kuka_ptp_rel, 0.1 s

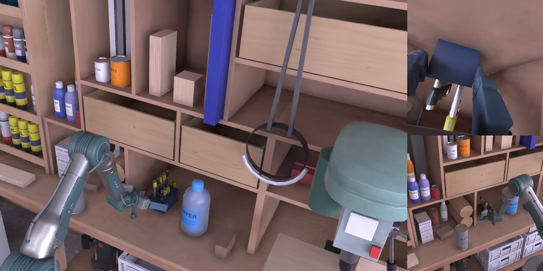R joints -52 48 111 18 -37 -8, 504 522 41, 66 52 -54, -62 78 0, 84. Torso joints 247. Camera 184 -864 1204, 32 81 -49, 94 -33 8

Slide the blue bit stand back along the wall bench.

PTP_REL {A1 1.22, A2 0.59, A3 -1.41, A4 -4.99, A5 0.78, A6 2.26}
GRIP(74.4)
